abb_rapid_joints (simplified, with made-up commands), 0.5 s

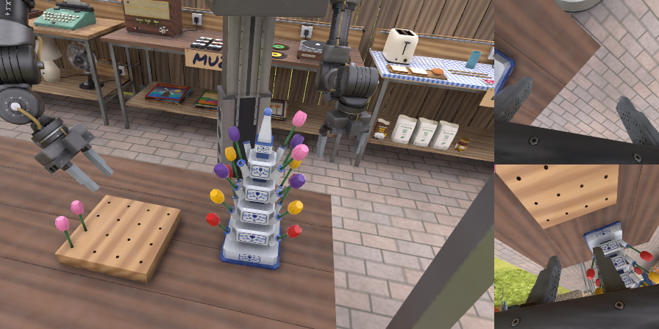R joints 69 71 -116 77 -20 34 48, 452 -508 231, 25 56 -79, -86 51 9, 43. L joints 10 -3 -20 104 0 -114 20, 440 125 223, 0 0 -100, 0 100 0, 110. Torso joints 933. Camera 1062 -361 691, -76 26 -59, 27 96 7
T_ROB_R: MoveAbsJ [68.6,71.1,-115.5,76.6,-20.4,33.9,48.5], v10, fine, tool0;
T_ROB_R: g_MoveTo 42.7;
T_ROB_L: MoveAbsJ [9.7,-3.5,-19.8,103.9,0.1,-114.2,20.0], v10, fine, tool0;
T_ROB_L: g_MoveTo 110.0;
Set_torso [933.4];

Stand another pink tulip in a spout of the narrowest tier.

T_ROB_R: MoveAbsJ [50.2,68.5,-111.4,57.2,-2.4,45.8,44.1], v300, fine, tool0;
